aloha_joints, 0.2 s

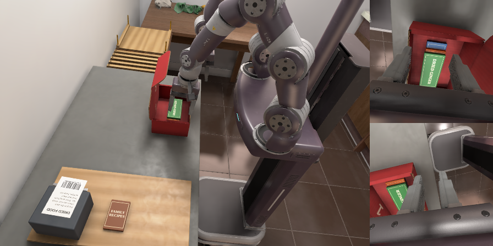R joints -4 19 -7 146 0 30 -86, 284 -173 1020, -13 0 -99, -99 1 13, 28. L joints -31 19 16 117 -5 25 -55, 359 20 998, 7 0 -100, 100 -1 7, 67. Torso joints 757. Base. Camera 378 731 1636, -4 -71 -71, -99 -5 11
[-0.541, 0.324, 0.274, 2.045, -0.090, 0.440, -0.956, 0.71, -0.069, 0.329, -0.128, 2.553, 0.008, 0.517, -1.504, 0.30, 0.757, 0.000, 0.000, 0.000]

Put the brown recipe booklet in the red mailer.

[-0.400, 0.272, 0.292, 2.112, -0.103, 0.406, -1.092, 0.71, -0.071, 0.329, -0.128, 2.553, 0.006, 0.517, -1.501, 0.30, 0.757, 0.000, 0.000, 0.000]
